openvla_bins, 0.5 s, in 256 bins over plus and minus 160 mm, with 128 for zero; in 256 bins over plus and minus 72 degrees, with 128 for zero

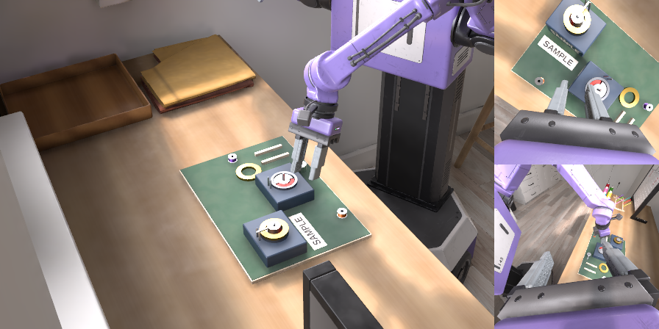R 62 -383 1576, 59 78 -21, -61 26 -75, 94. L 122 11 1478, -18 92 34, -80 -34 50, 34. Camera 1025, -6 -78 -62

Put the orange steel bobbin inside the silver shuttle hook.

128 128 128 128 128 128 255 170 163 115 129 137 136 92
